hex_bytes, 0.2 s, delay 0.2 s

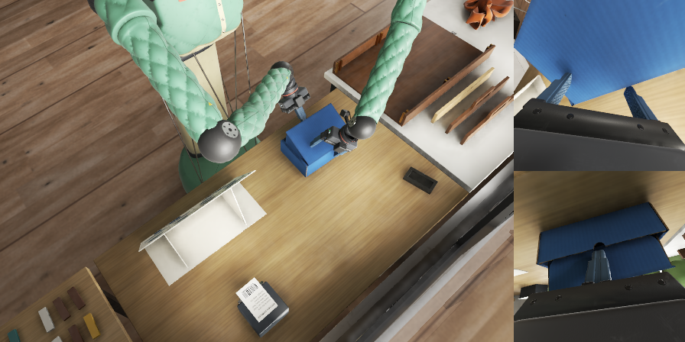R 118 1234 928, 41 79 -45, 79 -7 61, 0. L 187 1246 805, -49 86 15, 86 51 -11, 97. Base. Camera 1333, -5 87 50, 100 5 0

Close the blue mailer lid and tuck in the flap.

87D76F72380782B803DD1802812821800800800204800800800
